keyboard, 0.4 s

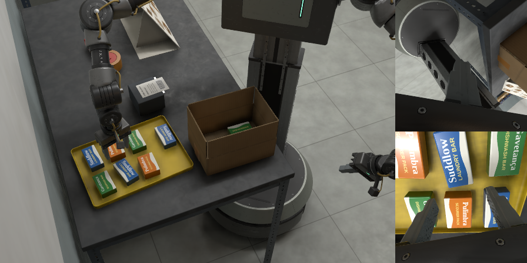R -305 1284 996, -3 100 4, -78 0 -63, 67. L 470 1314 926, -54 72 43, -75 -65 15, 0. Base. Camera 1397, -1 77 64, 100 2 0

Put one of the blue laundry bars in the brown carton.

R> d14 f55 s18 e2
